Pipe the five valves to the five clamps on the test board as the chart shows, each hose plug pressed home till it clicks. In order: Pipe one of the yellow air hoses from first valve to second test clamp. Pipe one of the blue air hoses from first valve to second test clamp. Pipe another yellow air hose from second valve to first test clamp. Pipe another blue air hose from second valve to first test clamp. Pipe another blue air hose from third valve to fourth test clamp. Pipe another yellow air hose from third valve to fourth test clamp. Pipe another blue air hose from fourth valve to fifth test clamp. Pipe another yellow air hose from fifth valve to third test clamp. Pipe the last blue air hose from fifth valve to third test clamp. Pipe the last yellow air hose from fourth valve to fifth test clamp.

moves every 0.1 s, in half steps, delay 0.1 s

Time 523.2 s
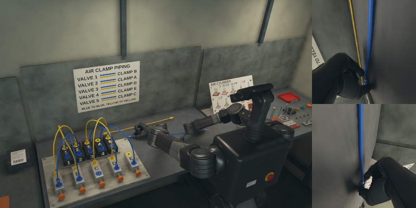C531 R596771629580556523474498597000t515538622i516561624m507544565r490541558l479540552e628701577 L479771606418555485520502402003t514466625i515438627m506457574r490460566l478461560e514705521

Rr499501499 Lt505467484i507535482m500500497
R501502496 Lm500500497r500500497
Lt504468485i507535482m500500497r500500497l501499497
Lt504469485m500500497
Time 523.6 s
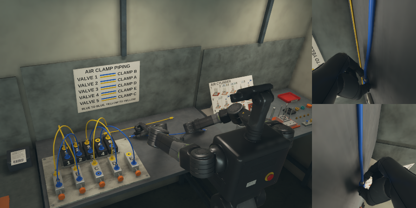C531 R596771629580556522474498597000t515538622i516561624m506545563r490542556l478541551e628700577 L479771606418555485520502402000t515463624i516440626m506457571r490460563l479461557e514705521

Lm500500497r500500497
Lm500500497r500499497l500500498
hold
R501500496 L501500496m500500497r500499497l500500498
R501486496497500500500 L501486496497500497500
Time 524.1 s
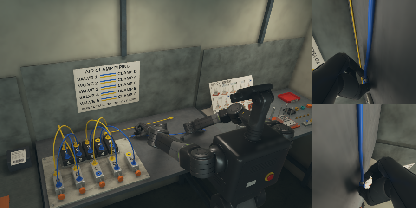C531 R596771629580556522474498597000t515538622i516561624m506545563r490542556l478541551e628700577 L479771606418555485520502402000t515463624i515441626m506456567r490459559l479460553e514705521

R500468497496500502500 L501470493496498496500
R499444501495498509500t501522490i505475489r500501499l500501499 L502444486499496489500t503471487i506531485m500499498r500499499l500499499
R499428504492498517500t498515494i503483494m500501499 L506426476503494481500t501479491i504524490m500499498r500499499
R498408509492496527500t497508497i502489497e555432525 L505406464508490473500t500484494i503519493m500499498l500499499e436432461
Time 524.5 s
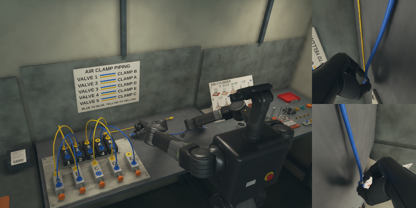C531 R596764629577560521473500596000t517537623i516560624m506545563r490543556l478541551e631696578 L480764604422560483521500402000t516464624i516441626m507456564r490459557l479460552e510701519

R495396509489494533500e564426522 L507396456508488467500t500480492i503522490r499499499l500499499e435428453
R492392509489494536500t498511496i502487495e565432515 L509390454511486464500t501477490i502525488e439434448
R490398505488494535500m500500501e561446509 L511396451511486464500t502473488i506528487e446448444
R489404503488494535500t500510496i502489496e555454504 L514400451511486464500t502470486i505530485r500499500e454452446
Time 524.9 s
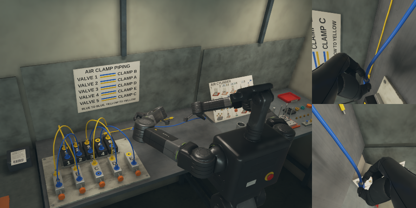C531 R593744631560578519469500595002t515536623i516560624m506546562r490543556l478542550e644682583 L482744595439577482529501404001t516464624i517441626m507455563r490458556l478458551e496687509

R486406501488496535500i502490497 L514404451511486464500t503467484i505533483e462456447
R483410498488496535500t500512497i502489497 L517408451514486464500
R483414495485494535500 L520412451514486464500
R483418492485494535500 L521416449515486465500
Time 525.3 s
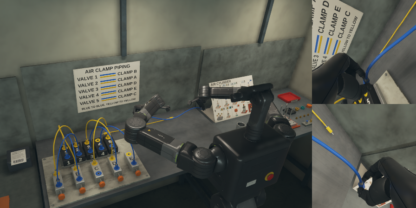C531 R589725631538591514466500594002t514536623i516561625m506546562r490543556l478542550e655673583 L486726586462591485538501408001t516464624i516442626m507455562r490457556l478458551e486678497

R480424490488494535500t501513496i502487496 L523420451515486465500
R478428488488494535500 L524428452515486465500
R478432486485494535500e524488497 L526430453518486465500e483484447
R478438483485494535500e522486496 L526436453519486466500
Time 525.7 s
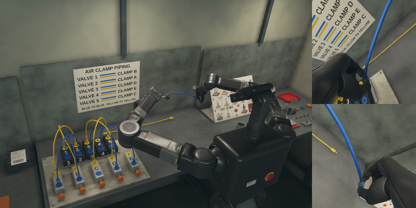C531 R583710629514599506461500592002t515537623i516561625m506546562r490543556l478542550e662670582 L491710576487599493547500412000t516464624i516441626m507455562r490457556l478458551e481675486

R476442481485494535500e518494498 L529438453519486466500
R475446477483494533500 L530446454518486468500
R475454477483494533500 L529452456521486468500
R475458475483494533500 L529458459522486469500
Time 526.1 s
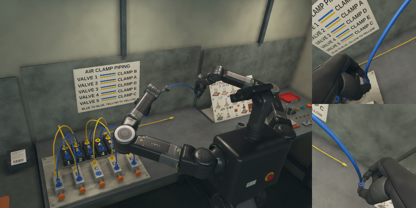C531 R577699625489599495457500590002t514537624i516561625m506546562r490543556l478542550e667668582 L498699567510599507556501417000t516464624i516441626m507455562r490457556l478458551e477673474

R473462470482494535500 L530462460522488469500
R473468468482494535500 L530468460521488471500t501474489i505527488
R474476466482494532500 L532474461523488472500t500478491i504523490
R473480465482494532500 L533480463524486470500t499485495i503517494r500500499
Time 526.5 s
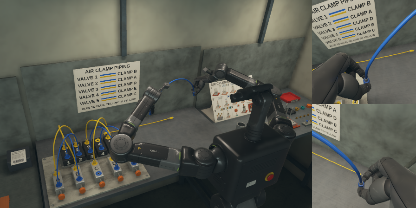C531 R570692618466592482453500588002t514537624i516561625m506546562r490543556l478542550e670671582 L504691560530592525564501423001t515464624i516441626m507455562r490457556l478458551e475675462

R474486463482494532500 L531486466524488473500
R480490469486494528500 L524490470520490478500
R487492478490496520500 L520492478515492484500t502483494
R492494488493498510500 L512494489508496491500
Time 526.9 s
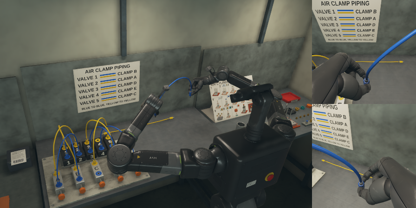C531 R564688611449581471450500586002t514537624i516561625m506546562r490543556l478542550e672677582 L510688554542581542570500429002t514465624i516441626m507455562r490457555l478458550e474678450

R498498496 L505498497
R501498499499500501500
hold
hold
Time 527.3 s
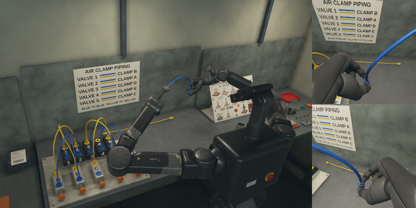C531 R563688610447579469449500586002t514537624i516561625m506546562r490543556l478542550e672678582 L511688553544578544571500429002t514465624i516441626m507455562r490457555l478458550e474679448

hold
hold
R504498498e507492498 L503496497
Re504490498 Le503494497
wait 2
